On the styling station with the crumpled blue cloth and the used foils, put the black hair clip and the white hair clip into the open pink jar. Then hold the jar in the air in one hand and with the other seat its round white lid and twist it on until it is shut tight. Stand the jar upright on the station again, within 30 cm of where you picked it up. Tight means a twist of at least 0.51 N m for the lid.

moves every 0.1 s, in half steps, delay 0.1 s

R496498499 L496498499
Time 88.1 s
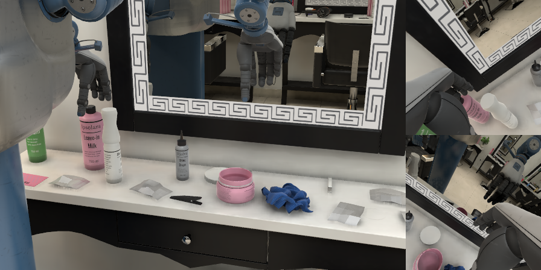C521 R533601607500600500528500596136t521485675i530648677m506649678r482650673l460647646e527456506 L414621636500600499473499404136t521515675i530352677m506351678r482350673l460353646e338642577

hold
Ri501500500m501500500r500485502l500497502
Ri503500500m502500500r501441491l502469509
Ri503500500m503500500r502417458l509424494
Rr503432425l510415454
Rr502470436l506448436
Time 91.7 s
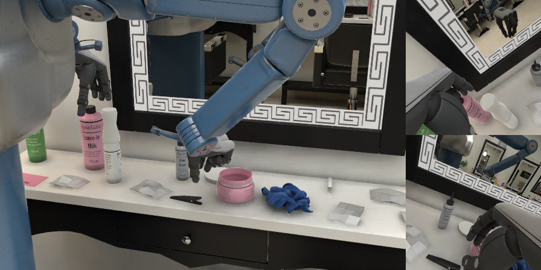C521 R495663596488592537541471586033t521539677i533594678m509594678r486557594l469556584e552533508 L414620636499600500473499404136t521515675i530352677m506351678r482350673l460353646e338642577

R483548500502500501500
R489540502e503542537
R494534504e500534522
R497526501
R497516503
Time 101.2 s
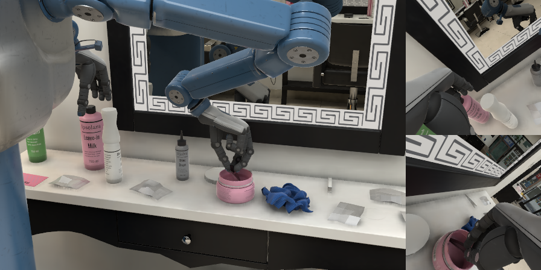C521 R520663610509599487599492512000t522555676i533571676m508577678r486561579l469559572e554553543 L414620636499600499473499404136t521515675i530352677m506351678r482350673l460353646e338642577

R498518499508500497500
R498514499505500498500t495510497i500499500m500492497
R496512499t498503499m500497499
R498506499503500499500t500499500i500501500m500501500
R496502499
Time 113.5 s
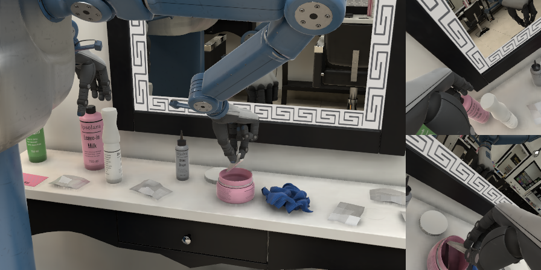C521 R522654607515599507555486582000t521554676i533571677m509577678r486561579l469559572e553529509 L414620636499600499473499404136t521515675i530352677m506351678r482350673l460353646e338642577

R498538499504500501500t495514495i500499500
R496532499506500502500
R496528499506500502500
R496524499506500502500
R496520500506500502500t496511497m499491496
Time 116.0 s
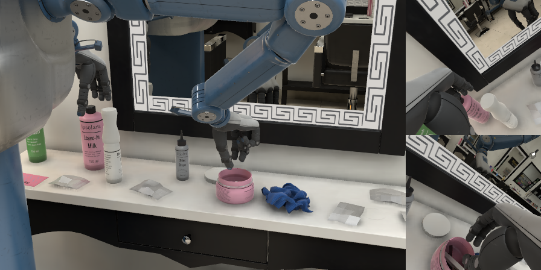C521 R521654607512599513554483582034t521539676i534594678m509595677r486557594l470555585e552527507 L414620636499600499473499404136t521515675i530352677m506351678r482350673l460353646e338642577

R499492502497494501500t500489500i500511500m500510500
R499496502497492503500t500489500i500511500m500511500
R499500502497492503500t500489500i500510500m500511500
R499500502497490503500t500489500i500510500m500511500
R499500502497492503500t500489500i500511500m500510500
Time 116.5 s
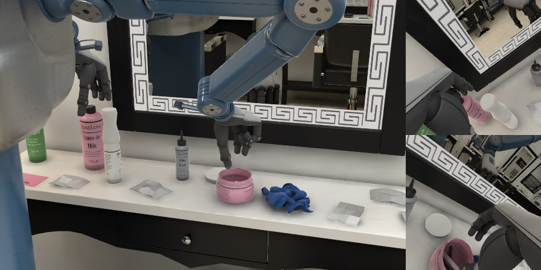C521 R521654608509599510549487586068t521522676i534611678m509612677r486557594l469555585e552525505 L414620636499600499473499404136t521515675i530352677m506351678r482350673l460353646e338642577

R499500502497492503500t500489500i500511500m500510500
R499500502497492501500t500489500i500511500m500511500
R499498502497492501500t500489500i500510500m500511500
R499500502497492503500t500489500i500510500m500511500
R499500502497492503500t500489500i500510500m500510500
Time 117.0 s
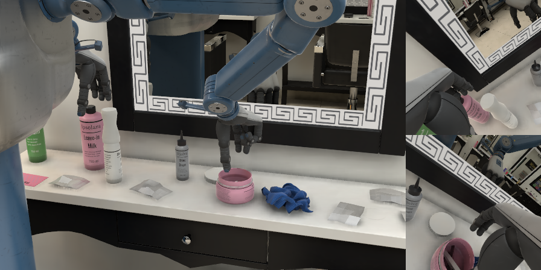C521 R522654609506600508542491590104t521504676i534629678m509629678r486557594l469555585e552524504 L414620636499600499473499404136t521515675i530352677m506351678r482350673l460353646e338642577

R499500502497492503500i500507500m500507500
R499498502497492503500
R499500502497492503500
R499500502497490503500
R499500502497490501500
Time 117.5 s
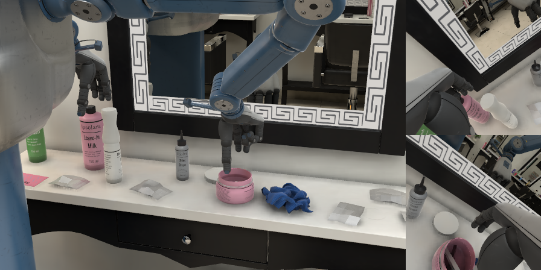C521 R522655610502600504535495593121t521495676i534638678m509638678r486557594l469555585e551523504 L414620636499600499473499404136t521515675i530352677m506351678r482350673l460353646e338642577

R501500503497492501500
R499502502497494503500
R497504501497494503500
R498506499497494501500
R498510499498494499500
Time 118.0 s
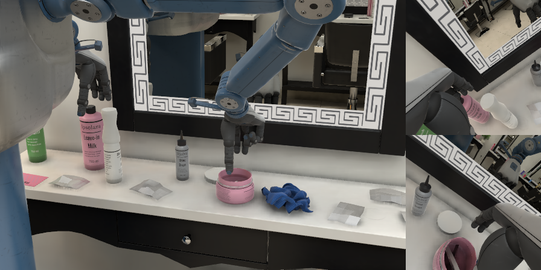C521 R522656610500600502529498596121t521495676i534638678m509638678r486557594l469555585e552523504 L414620636499600499473499404136t521515675i530352677m506351678r482350673l460353646e338642577

R498512499
R498512499
R498510499500500500500
R498506499
hold
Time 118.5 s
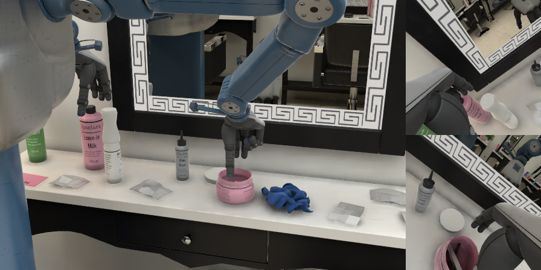C521 R522660610500600500526500596121t521495676i534638678m509638678r486557594l469555585e552525506 L414620636499600499473499404136t521515675i530352677m506351678r482350673l460353646e338642577

R498498499500500500500
hold
hold
R497510497
R496524494
R496530494
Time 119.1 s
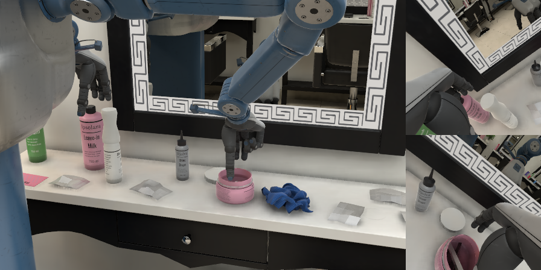C521 R522662610500600500526500596121t521495676i534638678m509638678r486557594l469555585e552525507 L414620636499600499473499404136t521515675i530352677m506351678r482350673l460353646e338642577

R496528494
R495522496
R495518496t500503500i500498500m500498500
R497512497t500506500i500495500m500494500
R499508497t500506500
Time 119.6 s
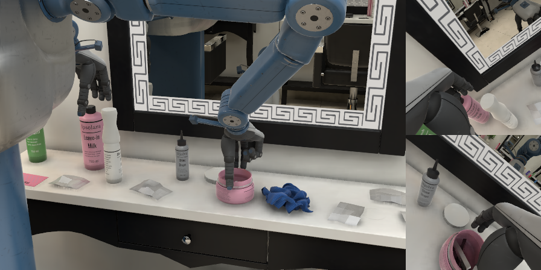C521 R522669609500600500526500596118t521497676i534636678m509637678r486557594l469555585e553529510 L414620636499600499473499404136t521515675i530352677m506351678r482350673l460353646e338642577

Rt500506500i500495500m500495500
Rt500505500i500495500m500495500
R498498499t500505500i500495500m500495500
Rt500505500i500495500m500495500
Rt500505500i500495500m500495500
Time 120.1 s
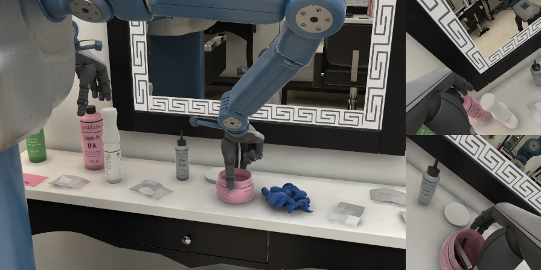C521 R522670609500600500526500596099t521507676i534627678m509627678r486557594l470555585e553530511 L414620636499600499473499404136t521515675i530352677m506351678r482350673l460353646e338642577

Rt500505500i500495500m500495500
Rt500501500i500495500m500499500
Rt500504500i500499500m500499500
Rt500510500i499497500m500496500r500501497l501501497
Rt501516500i499494500m500493499r500500496l501501496
Rt501516500i499493500r500500496
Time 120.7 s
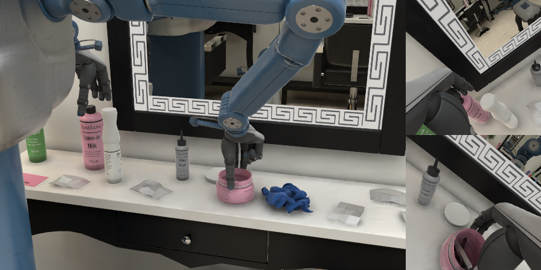C521 R522670609500600500526500596093t521510676i534624678m509624678r486557591l470556582e553530511 L414620636499600499473499404136t521515675i530352677m506351678r482350673l460353646e338642577

Rt501517500i499491500m500491499r500500496l501501496
R496496499r500500496
R496490499r500500496l501501497e500494500 L496490499e502490501
R498476499r500501496l500501497e500482500 L496476499e502476501
R498460499e499464502 L496462499e504462501
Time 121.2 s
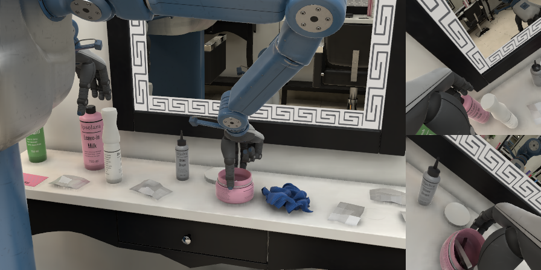C521 R522668610500600500526500596092t521510677i534624678m509624678r486557585l470557577e553529510 L414618636499600499473499404136t521515675i530352677m506351678r482350673l460353646e338640577

R497448497r499501496l500501497e501454498 L497452497e509456504
R497442497e500450496 L498444499e514454508
R499446502r499501497l500501497e499454497 L498448499e511454506
R498452499e500456500 L498452499e507454503
R496454499r500502498l500501499e499458502 L497456497e503456499
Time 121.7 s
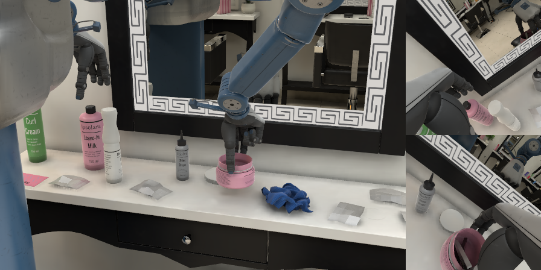C521 R522655610500600500526500596092t521510677i534624678m509624678r486559581l469559573e553516510 L414606636499600500473499404136t521515675i530352677m506351678r482350673l460353646e339629578

R496452499e500456500 L496454499e504456501
R496456499e501460503 L496458499e502456501
R498456499e501458503 L496456499e502456501
R499454497e500456500 L497454497e504456501
R497456497e499458502 L497458497e502456501
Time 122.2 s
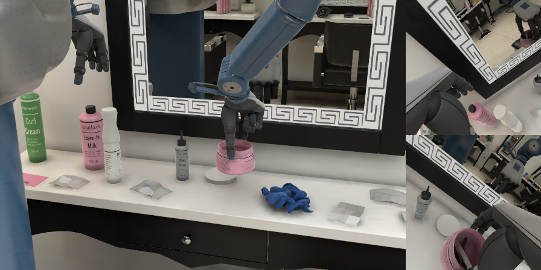C521 R522645609500600500526500596092t521510677i534624678m509624678r486560580l469560572e553507510 L414595636499600499473499404136t521515675i530352677m506351678r482350673l460353646e339619578

R496466499e502466507 L496470499e491460495
R496484499 L496486499e493476495
hold
hold
hold
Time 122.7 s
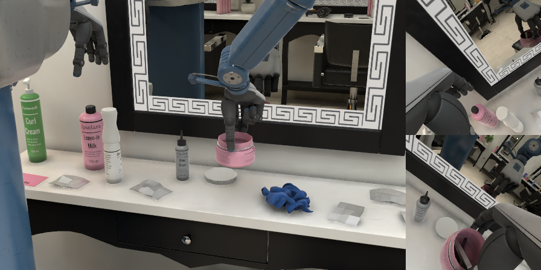C521 R522640609500600500526500596092t521510677i534624678m509624678r486560580l469560572e553501511 L414591636499600499473499404136t521515675i530352677m506351678r482350673l460353646e338612577

Rt500516499i500491500r499502499
R495496496 L499496497
R487498484500494500500 L514498490497502490500e497500514
R477500470500486500500 L535500481493502480500e485500529
R467502458500478500500 L555502474488502470500e472502539
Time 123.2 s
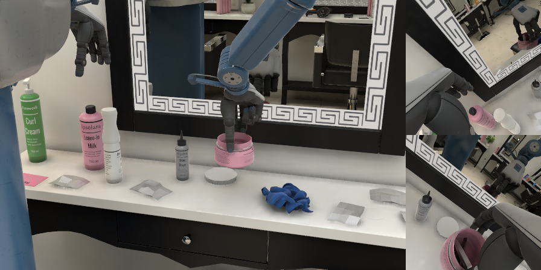C521 R520640607500600500522500598092t521510676i534624678m509624678r485561579l469560572e553500509 L418591634506600497472499404136t521515675i530352677m506351678r482350673l460353646e336612579

R462504449500472500500 L568504466483504461500e462502539
R454508440500468500500 L573512455481506454500e449506511
R452508435500466500500 L569522447481506450500e441510458
R451508432499466502500 L560536437479504447500e415510436
R451508432499466502500 L550548429479504447500e380502461
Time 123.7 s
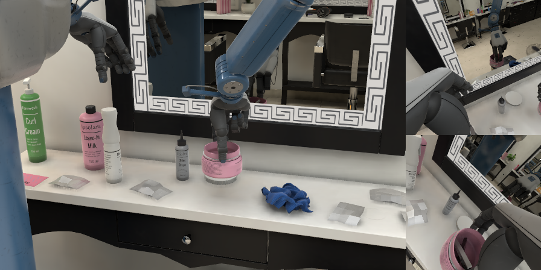C521 R509643592501600501493499600092t521510676i534624678m509624678r485561579l469560572e552495505 L439595622541589481466495406136t521515675i530351677m506351678r482350673l460353646e322614578

R449508436499468502500 L539560425479504447500e362494458
R451508443497468501500 L531568424479504447500e369486433
R452508446497470501500 L527570423479504449500
R454506446499472502500 L528572421479504449500
R455506449499472502500 L523578423479502449500
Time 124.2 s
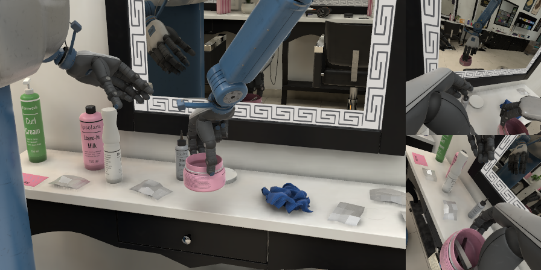C521 R497645577500600500466500594092t521510676i534624678m509624678r485561579l469560572e551494502 L450611602572560463459494409136t521515675i530351677m506351678r482350673l460353646e293611565

R455506451499472502500 L515584427480502452500
R450508451497472501500 L503592435481502454500
R450506451498472499500 L495598445483502459500
R449506453500472500500 L483606455484500464500
R451504454499474502500 L475608458485502466500
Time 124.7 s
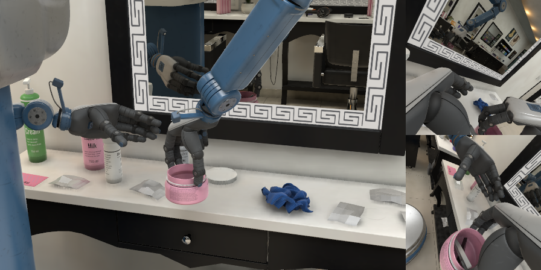C521 R485647564501600501443500582092t521510676i534624678m509624678r485561579l469560572e551495503 L453632585586523455454497411136t521515675i530351677m506351678r482350673l460353646e280607564

R459504457499476502500 L473612460484502468500
R467504464497480501500 L474612462486502469500e528512551
R475502476497486501500 L481602461487504472500e549516536
R480500484499492502500 L491588460490504477500
R488498491500496500500 L506564462492504482500
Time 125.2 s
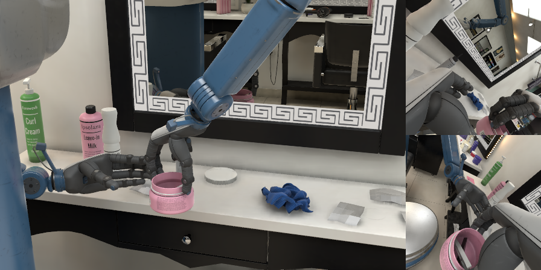C521 R478649556500600500431500572092t521510676i534624678m509624678r485561579l469560572e551496504 L448656576588495452452499412136t521516675i530351677m506351678r482350673l460353646e284609574

L519544462494504487500
L529522468496502494500
R496498499 L533506474
L526496482
L518494487
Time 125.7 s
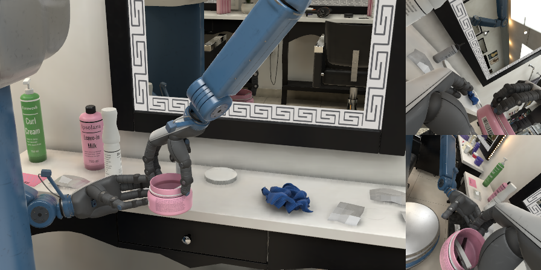C521 R477649555500600500430500571092t521510676i534624678m509624678r485561579l469560572e551497504 L455664568586485452451500413136t521516675i530351677m506351678r482350673l460353646e301613573

L507496494
hold
L498498499
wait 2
Rt502516500
hold
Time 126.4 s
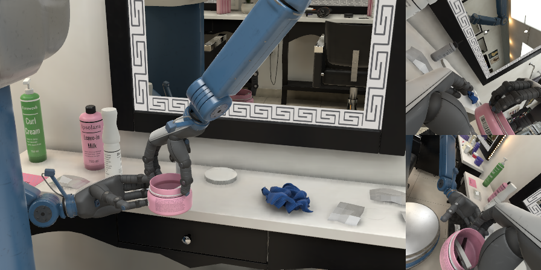C521 R477649555500600500430500572092t521510676i534624678m509624678r485561579l469560572e551497504 L456663567586486452451499413136t521516675i530351677m506351678r482350673l460353646e301613572

R496496500 L494498498
hold
hold
L498496499501500498500
R496498500
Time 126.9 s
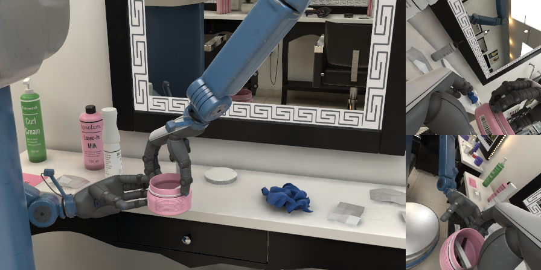C521 R477649556500600500430500572092t522510677i534623678m509624678r485561579l469560572e551497504 L456663567586486452451500413136t521516675i530351677m506351678r482350673l460353646e301613572

L501498496
L510496491
L520492482
L529488475
L534488472
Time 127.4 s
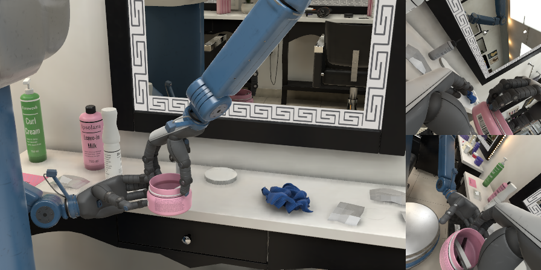C521 R477649556500600500430500572092t522510677i534623678m509624678r485561579l469560572e552497504 L459662565586486452451500413136t521516675i530351677m506351678r482350673l460353646e303613571

Rt500517499i499492500 L537490471
L537490471
L536490473
L536490477
L536492477
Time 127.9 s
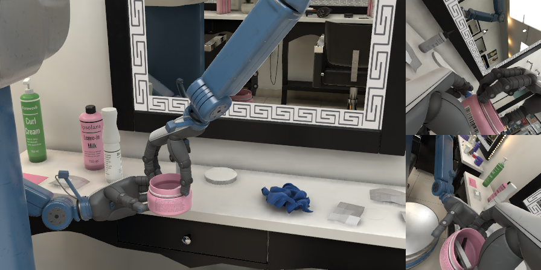C521 R477649556500600500430500572092t522510676i534624678m509624678r485561579l469560572e552497504 L469660558586485452451500413136t521516675i530351677m506351678r482350673l460353646e311613566

L536490477
L531492480
L525494484t500498501i500502501m500502500r500503500l500502501
L515496489t500496501i500505501m500505500r500505500l500503502
L509496493i500505501m500505500r500505500
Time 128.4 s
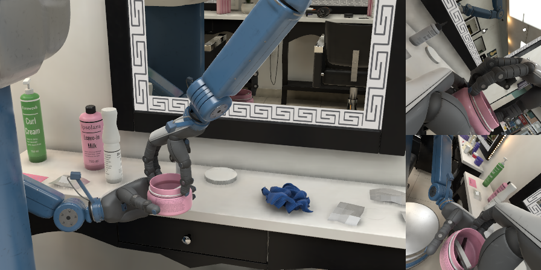C521 R477649555500600500430500572092t522510676i534624678m509624678r485561579l469560572e551497504 L478659553586486452451500413136t522514676i530353678m506352678r482352673l460354647e319613563

L502498494t500495501i500499500m500505500r500505500
Rt498517499 Lt500494500m500505500r500505500l500501501
L498498495t500499500m500505500r500505500l500502501
Li500497499m500505500r500505500l500503502
Lm500505500r500505500l500504502
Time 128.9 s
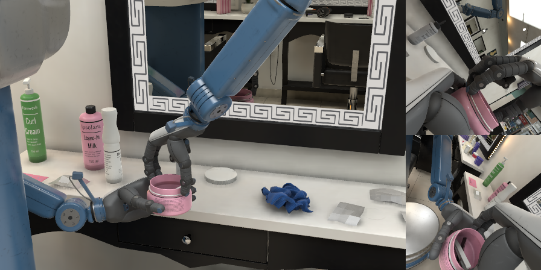C521 R477649555500600500430500572092t522509676i534623678m509623678r485561579l469560572e551497504 L479658553586486452451500413130t522510676i530355678m506361678r482361673l460359649e320613562

Lm500505500r500505500l500504502
Lm500505500r500505500l500502501
Lm500505500r500505500l500503501
Lm500505500r500505500l500504502
Lm500505500r500505500l500502501
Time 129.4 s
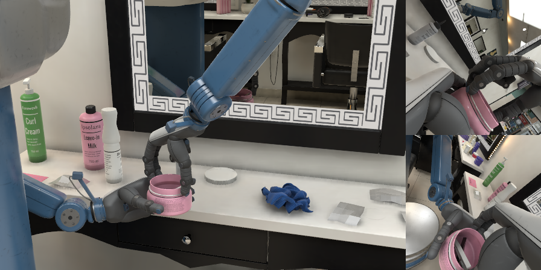C521 R477649555500600500430500572092t522509676i534623678m509623678r485561579l469560572e552497504 L479658553586486452451500413127t522510676i530354678m506370678r483369672l460365652e320613562

Lm500505500r500505500
Lm500505500r500505500l500502501
Lt500497501i500499500m500501500r500495500l500501500
Lt500485503i500505502m500502500
Lt500474503i500512503m500505499
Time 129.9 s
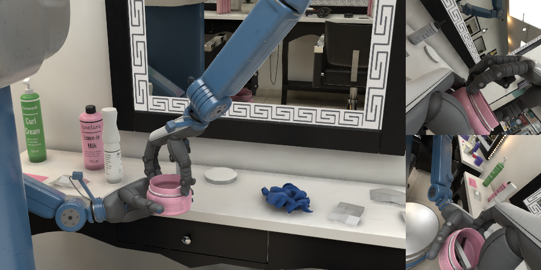C521 R477649555500600500430500572092t522509676i534623678m509623678r485561579l469560572e552497504 L479658553586486452451500413120t522506678i530355678m506373678r482369673l461370654e320613562

Lt500471502i499515503m500508499
Li499514503m500508499
Lt501479502i499514504
Rt498511500i499495500m500495499 Li499513503
Rt500503500i500499500m500499500 Li499512503m500507500
Rt500499500i500501500m500501500 Lm500509499
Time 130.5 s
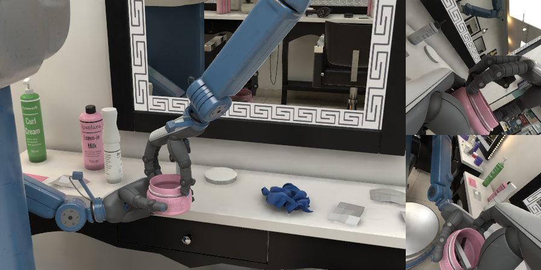C521 R477649556500600500430500572094t522508676i534624678m509624678r485561579l469560572e552497504 L479658553586486452451500413110t522497679i530357679m506374678r482368672l461371654e320613562

hold
Rt500499500i500501500m500501500
Ri500501500m500501500
Rt500497500i500504500m500504500
Rt500493500i500507500m500507500r500498505l501497503
Rl500498504
Rr500497509l501497508
Rt500499500r500499506l500499505
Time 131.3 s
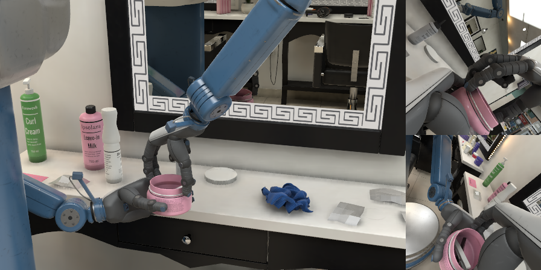C521 R477649556500600500430500572109t522501676i534632678m509632678r485559584l469557576e551497504 L479659553586486452451500413110t522497679i530357679m505374678r482368672l461371654e320613562

Rr500500505
R496496500i500501500m500501500r500500503l501500502
R496490500t500496500i500505500m500505500r500500503l501500502
R496484500t500493500i500508500m500508500r500500503l501500502
R496478500r500499502l501500502
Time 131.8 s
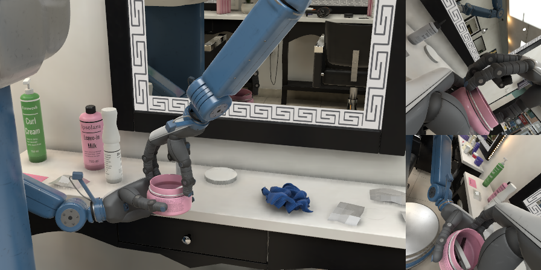C521 R477648556500600500430500572116t522498676i534635678m509635678r486558592l469556582e551496503 L479658553586486452451500413110t522497679i530357679m505374678r482368672l461371654e320613562

R496476500l501500502
R496478500r500499501l501499502
R496484500 Lt500481501i499514503
hold
hold
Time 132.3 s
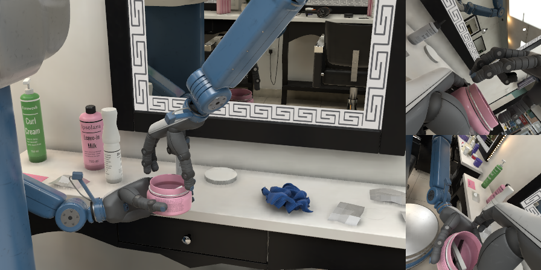C521 R477644556500600500430500572125t522493676i534640678m509640678r486557594l470555585e551492502 L479658553586486452451500413110t522497678i530358679m505374678r482368672l461371654e320613562

hold
R496480500t500501500i500499500m500499500 Li499510503m501509500
R497462503
R500450511500506500500
R503450525500512500500
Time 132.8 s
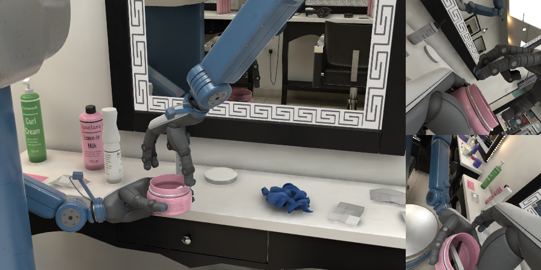C521 R477639556500600500430500572124t522494676i534639678m509639678r486557594l470555585e550486500 L479658553586486452451500413110t521498678i530358679m506375678r482368672l461371654e320613562

R513458544500520500500
R519472556500530500500
R526492572500540500500
R528510579500550500500
R529528582501556498500
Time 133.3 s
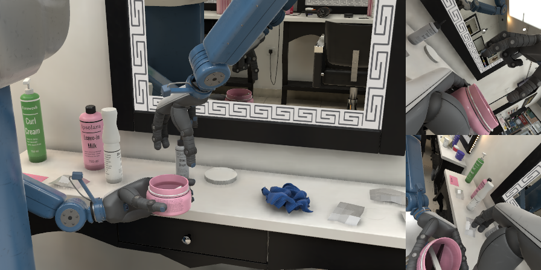C521 R482632569499600499451501587124t522494676i534639678m509639678r486557594l470555585e550485502 L479658553586486452451500413110t521498678i530358679m506375678r482368672l461371654e320613562

R528538579503558499500
R526544578503560499500
R527546576503560497500
R525550574501556496500
R526554572501552496500
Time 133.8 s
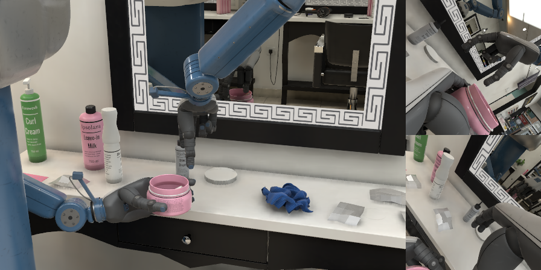C521 R490642588498600499497501600124t522494676i534639678m509639678r486557594l470555585e553501510 L479658553586486452451500413110t521498678i530358679m506375678r482368672l461371654e320613562

R525562569501546496500
R525566565501540496500
R520568559501530496500
R517566556501522496500
R515558551501516496500
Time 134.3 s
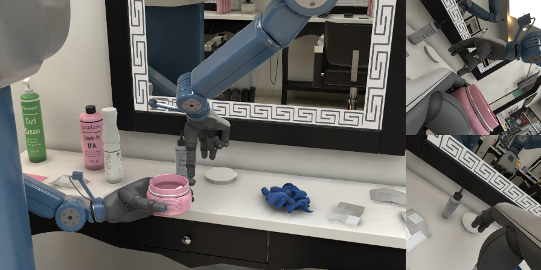C521 R497660606499600499537501593124t522494676i534639678m509639678r486557594l470555585e552527527 L479658553586486452451500413110t521498678i530358679m506375678r482368672l461371654e320613562

R514546548501512496500e492544544
R512532543
R509524538
R506518528
R504512523
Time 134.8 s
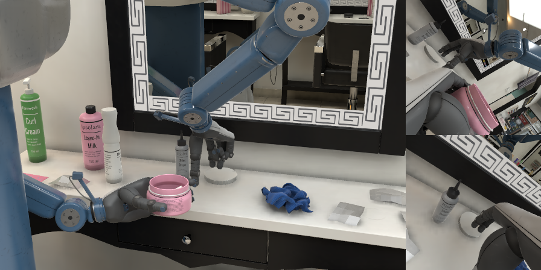C521 R501671618500600499544501590124t522494676i534639678m509639678r486557594l470555585e550535535 L479658553586486452451500413110t521498678i530358679m506375678r482368672l461371654e320613562

R503506514
R501504509
hold
hold
hold
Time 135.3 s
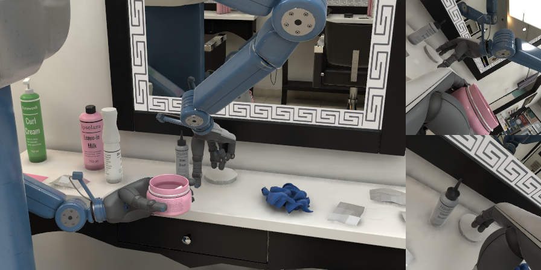C521 R502673621500600500543500590124t522494676i534639678m509639678r486557594l470555585e550537537 L479658553586486452451500413110t521498678i530358679m506375678r482368672l461371654e320613562

R497498501
R500500506
R501502509
R501504509
R501504509
